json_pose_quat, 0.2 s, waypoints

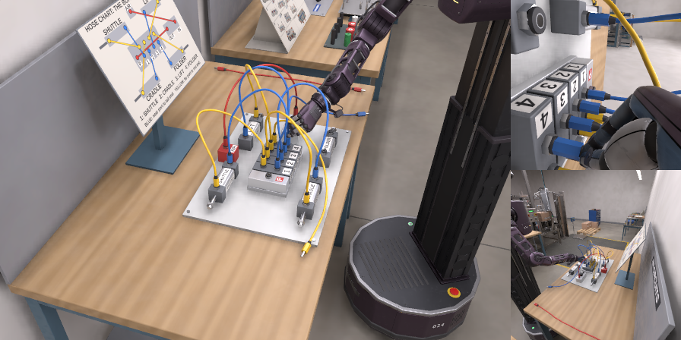R 549 9 962, 75 -22 -63, 34 94 8, 0, tips 12 35 104, 14 40 105, 6 37 53, -8 34 48, -18 34 44. Base. Camera 903 1187 1839, -16 -75 -64, -98 21 -1
{"arm": {"position": [0.549, 0.009, 0.962], "rotation": [0.430, 0.173, 0.885, -0.038], "gripper": 0.000, "thumb": [0.012, 0.035, 0.104], "index": [0.014, 0.040, 0.105], "middle": [0.006, 0.037, 0.053], "ring": [-0.008, 0.034, 0.048], "little": [-0.018, 0.034, 0.044]}, "base": [0.000, 0.000, 0.000]}

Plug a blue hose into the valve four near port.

{"arm": {"position": [0.546, 0.006, 0.952], "rotation": [0.418, 0.173, 0.891, -0.045], "thumb": [0.017, 0.066, 0.086], "index": [0.021, 0.010, 0.084], "little": [-0.018, 0.034, 0.043]}}
